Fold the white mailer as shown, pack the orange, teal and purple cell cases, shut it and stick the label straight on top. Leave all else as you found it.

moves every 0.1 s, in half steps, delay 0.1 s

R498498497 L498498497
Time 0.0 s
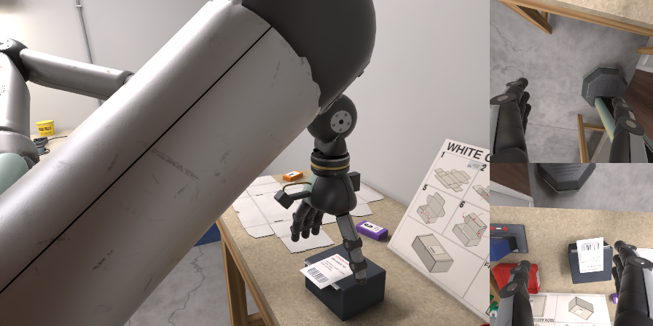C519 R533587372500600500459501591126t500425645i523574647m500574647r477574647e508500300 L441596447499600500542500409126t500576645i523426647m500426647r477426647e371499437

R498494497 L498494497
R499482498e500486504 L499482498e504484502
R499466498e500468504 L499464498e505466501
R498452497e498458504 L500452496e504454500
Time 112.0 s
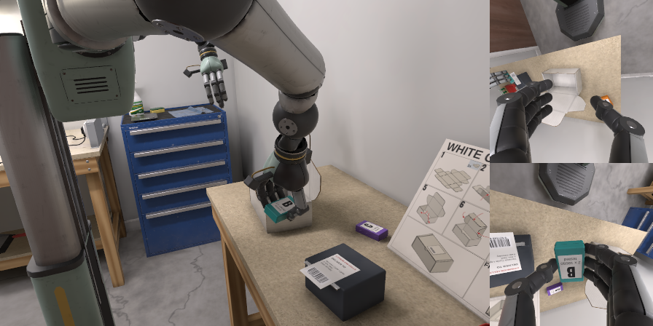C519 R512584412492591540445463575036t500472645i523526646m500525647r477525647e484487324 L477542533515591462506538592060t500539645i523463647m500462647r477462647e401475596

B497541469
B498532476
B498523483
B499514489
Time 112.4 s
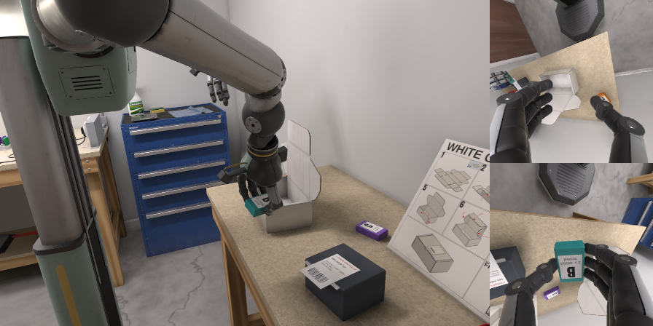C519 R504584418496592540451463579036t500472645i523526646m500525647r477525647e469487332 L479542542512591461513538592060t500539645i523463647m500462647r477462647e408475609

Rt500531487i500482494
hold
hold
hold
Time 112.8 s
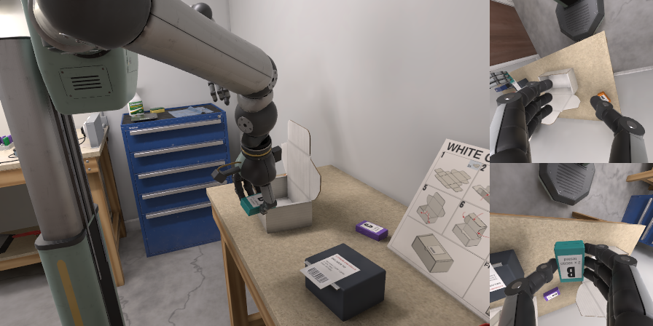C519 R503584418496591540453463580036t500472645i523525646m500525647r477525647e468487332 L479542542511591461515537592060t500539645i523463647m500462647r477462647e409475610

hold
hold
R505504544494506497500 L510532508508486505500t500499500i500501500m500501500
R512512583488510495500 L523564512512472509500r500501500
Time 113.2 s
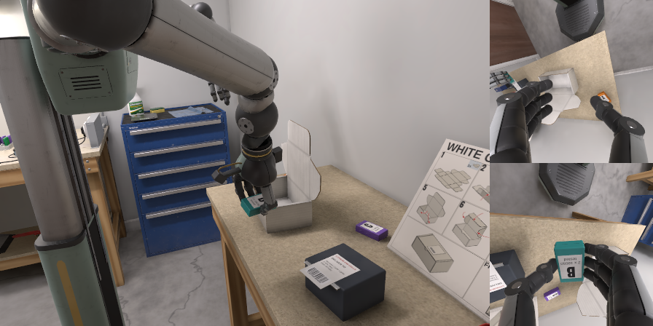C519 R503584419497592540453463580036t500472645i523525646m500525647r477524647e472487335 L480543543512592462513537592060t500539645i523463647m500462647r477462647e411475610

R516516602486512496500 L531578514516468511500
R517514604488512495500 L535580516516468511500
R513514601487512494500e599502609 L530578515516468511500
R510512596487512494500 L524574514515468510500
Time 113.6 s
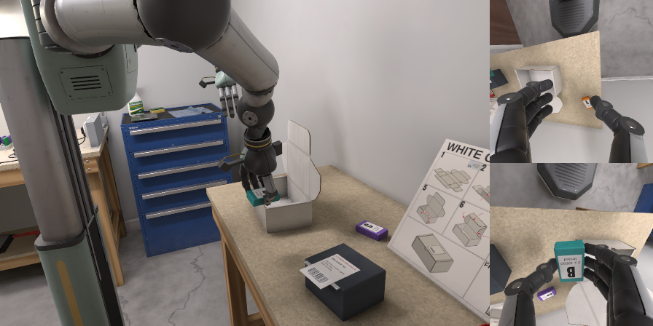C519 R507588441503595531459473587036t500472645i523525646m500525647r477524647e494489355 L487561546510596475488526596059t500539645i523463647m500463647r477463647e424476608

R510510596487512494500 L526572513517468509500e573504478
R511512598487512494500 L526574513518468510500e581504471
R514514599487512494500 L535568512518468510500
R514514599485512495500 L541564511515468510500
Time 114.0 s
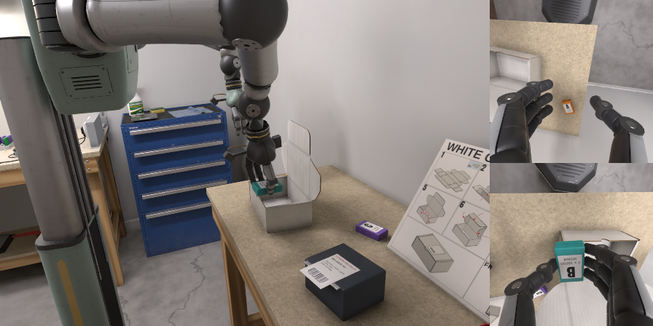C519 R510591462509597520466484593036t500472645i523525646m500525647r477524647e508491384 L493577550506599490463512592059t500539645i523463647m500463647r477463647e441478602

R514514599485512495500 L550556510514470508500
R512514600487512494500 L557546510512474505500
R513512597487512494500 L571534510509482499500
R512510591489512493500e488506634 L584524509506488494500
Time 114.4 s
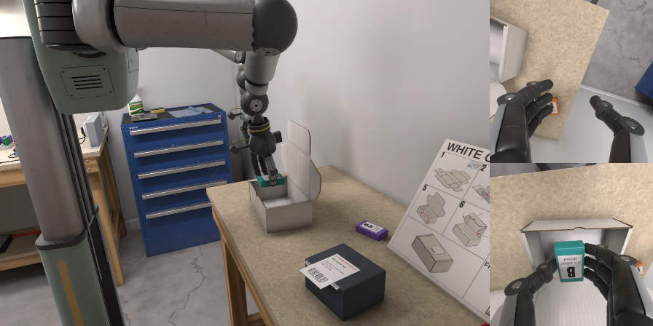C519 R514595484514599509475495597036t500472645i523525646m500525647r477524647e511494415 L505589553501600500444501583059t500539645i523463647m500463647r477463647e456483593

R505506553492508495500 L593514508507490491500e558506452
R501500518 L601508506507490491500
L599508502507490491500
L586522500505490492500
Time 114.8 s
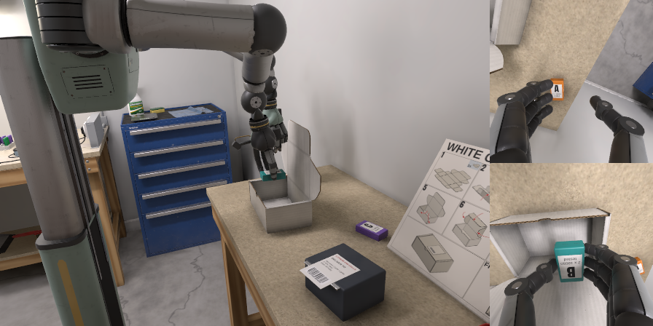C519 R515596495517599503479501598036t500472645i523525646m500525647r477525647e510494426 L526593556505600504438500578059t500539645i523463647m500463647r477463647e467485582

L559548502
L533564504
L509546504
hold
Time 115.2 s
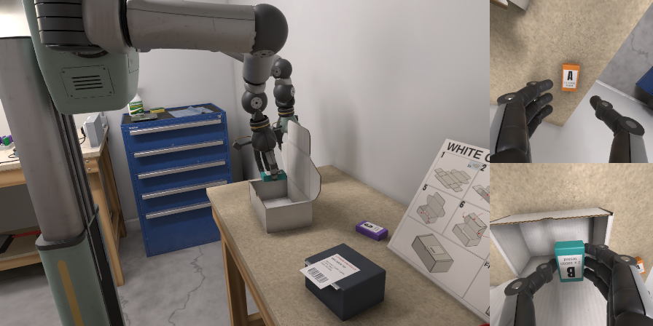C519 R515596494517599503479500598036t500472645i523525646m500525647r477525647e510494426 L538604557507600506435500576058t500539645i523463647m500463647r477463647e473493574

L496498498
hold
hold
hold
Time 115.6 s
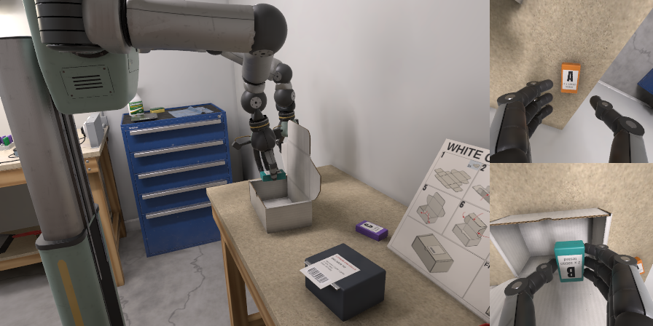C519 R515596494517598503479500598036t500472645i523525646m500525647r477524647e510494426 L538604557508599506435501576058t500539645i523463647m500463647r477463647e473493574

R501498497
R501500495 L500498496
L500498496
R498498497
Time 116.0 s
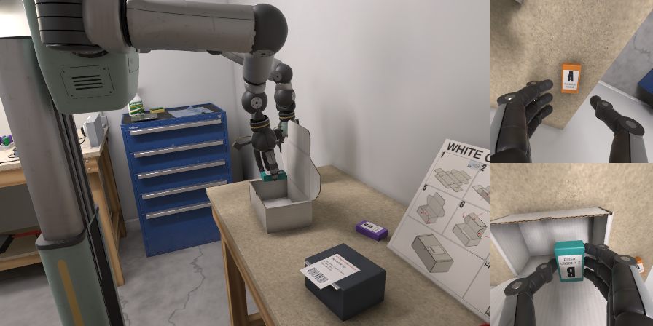C519 R516597494517598503479500598036t500472645i523525646m500525647r477524647e510494425 L538605556508599506435501576058t500539645i523463647m500463647r477463647e473493574

hold
hold
R500540496 L498530497
R500582496 L497562495
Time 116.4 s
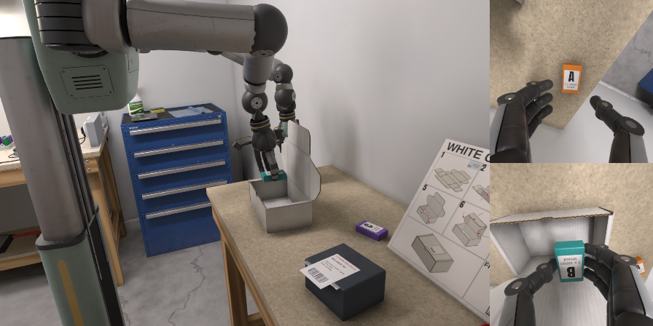C519 R516599494517598503479500598036t500472645i523525646m500525647r477525647e510496426 L539607556508599506435501576058t500539645i523463647m500463647r477463647e474495573

R499598494 L496574493e515546466
R501586495 L500562493502500499500
R499568494 L499548494
R495548496 L495536496
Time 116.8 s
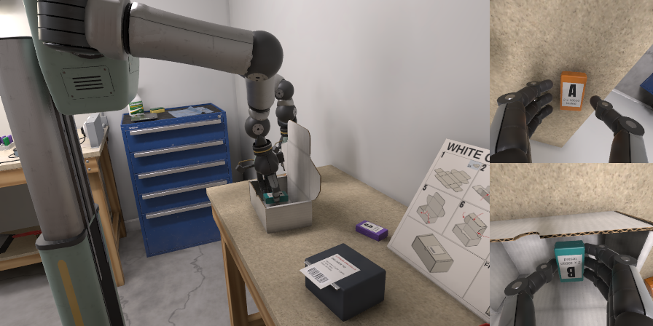C519 R516619493517599503479501598036t500472645i523525646m500525647r477524647e507508428 L539621555508599507435500576058t500539645i523463647m500463647r477463647e476503567

R497522499 L495516499
L496504498
R499498498
Rt500524492i500487496m500486496r500485496 Lt500498500i500502500m500502500r500502500
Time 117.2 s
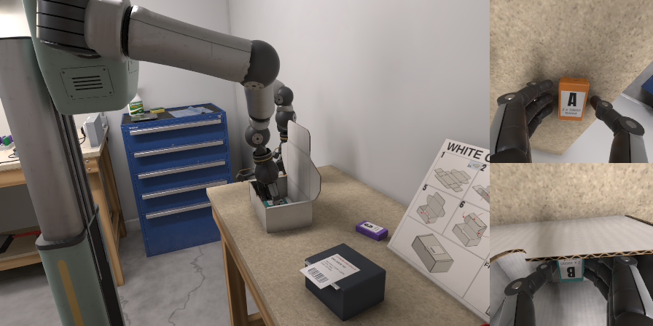C519 R516622493517598503479500598036t500472645i523525646m500525647r477525647e506510428 L538624555508599507435500576058t500539645i523464647m500463647r477463647e476505567

Rt500509498i500495499m500495499r500495499 Lt500495500i500505500m500505500r500505500
Rt500499500i500501500m500501500r500501500 Lm500505500
L497498499t500495500i500505500m500505500r500505500
Ri500501500m500501500r500501500 Lt500495500i500505500m500506500r500505500
Rt500500499i500501500m500501500 Lt500495500i500505500m500506500r500505500
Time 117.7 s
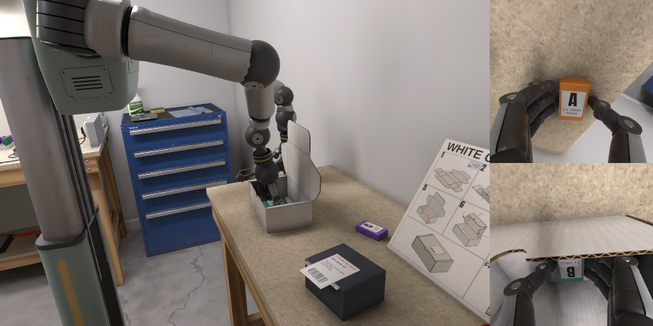C519 R516622493517598503479500598040t500469645i523527646m500527647r477526647e506510428 L538624555508599506435500576049t500534645i523467647m500468647r477468647e476505567

Rt500498500i500503500m500503500r500503500 Lt500494500i500505500m500506500r500505500
Rt500494500i500507500m500508500r500509500 Lt500494500i500505500m500506500r500505500
Rt500493500m500507500r500508499 Lt500497500i500505500m500506500r500505500
Rt500496500i500504500m500504500r500505499 Lt500500499i500505500m500501500r500501500
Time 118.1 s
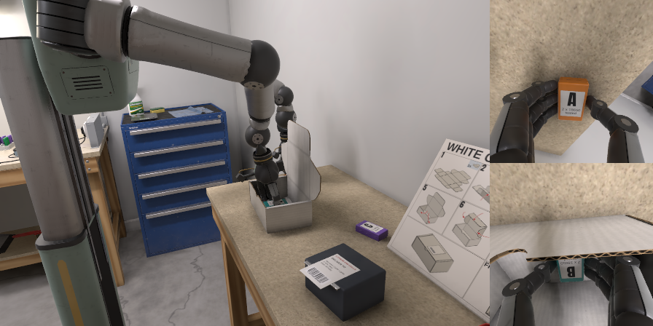C519 R516622493517598503479500598047t500466645i523531647m500531647r477531647e506510428 L538624555508599507435500576039t500530646i523472647m500473647r477473647e476505567

Rt500499500 Li500505500m500500499
Lt500493498i500503499m500505498r500503499
Lt500479494i500508498m500512497r500510497
Lt500468488i500514495m500518495r500516495
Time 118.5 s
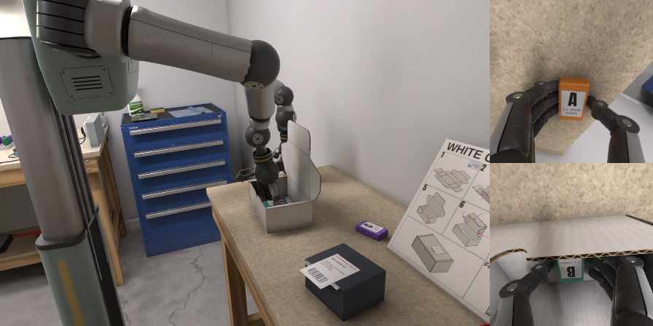C519 R516622493517598503479500598052t500464645i523534646m500534647r477534646e506510428 L538624555508599507435500576037t500529645i523474647m500474647r477474646e476505567

Lt500466486i500517495m500520494r500518495
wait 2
Lr500518494
R496494498
R496462498
R499428498e515454489
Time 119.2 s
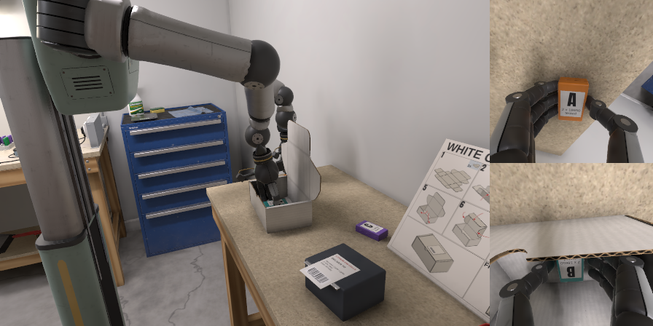C519 R516621493517599503479501598052t500464645i523534646m500534647r477534646e507508428 L538624555508599507435500576036t500528645i523474646m500475647r477475646e476505567

R499414498e516444488
R498414497e513448487 L498490497
R498412497e512448488 L497454499
R499416494500496500500t500498500i500502500m500502500r500502500 L499412498
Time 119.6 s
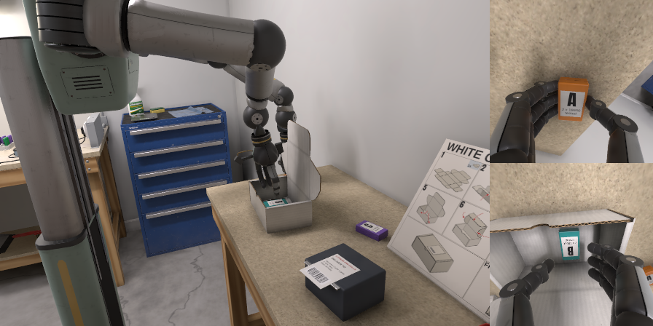C519 R516603493517598504479500598052t500464645i523534646m500534647r477534646e510496425 L538622555508599507435500576036t500528645i523474646m500475647r477475646e475503568

R502448468498484501500t500497500i500503500m500503500r500503500 L497392499
R507480440497470502500i500503500 L494394497
R510494427496464505500 L481408495499502503500e491446524
R510496427496464505500 L465428492499504503500e484454528
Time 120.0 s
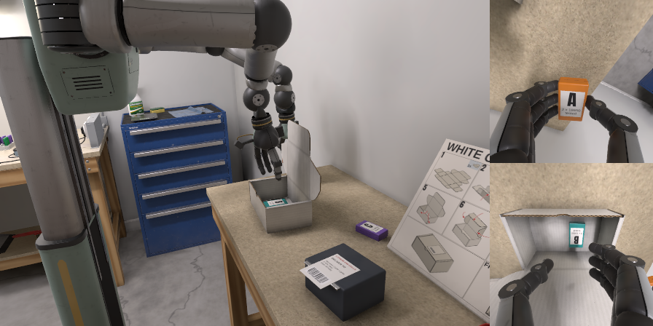C519 R517593485516599505464501593056t500462645i523536646m500536647r477537646e512490413 L538601555509599507435501576036t500528645i523474646m500475647r477475646e472489576

R511496428497464502500 L438458493498506504500e469468539
R510496429497464502500 L411482494497508506500
R510496429495464503500 L398496493495508508500
R510494429495464503500 L400498487495510508500
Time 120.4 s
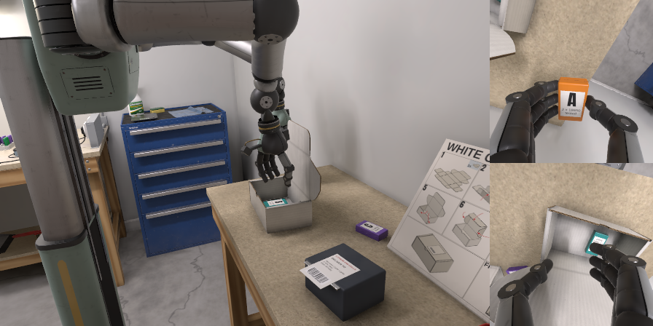C519 R520593469512599505440503580057t500461645i523536646m500536647r477537646e512487398 L523593554505600504439500580036t500528645i523474646m500475647r477475646e463484587

R510494427495462503500e492480442 L411500478495510508500
R511496428498462504500e489480446 L430500464495510508500
R511496428498464504500e486482445 L452500449498510504500
R512496426497464502500e485484446 L470502437500512500500
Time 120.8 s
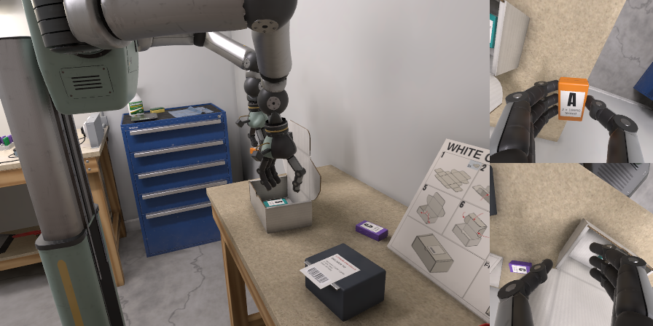C519 R522592454508600505420503560057t500461645i523536646m500536647r477537646e509482385 L505593548501600501446500584036t500528645i523474646m500475647r477475646e458485591

R510496427495464503500e484484449 L488502421501514497500
R511494428495462503500e485482458 L506502408501514497500
R511496431497462502500 L517502402501514497500
R511496431497464502500 L522502399501514497500
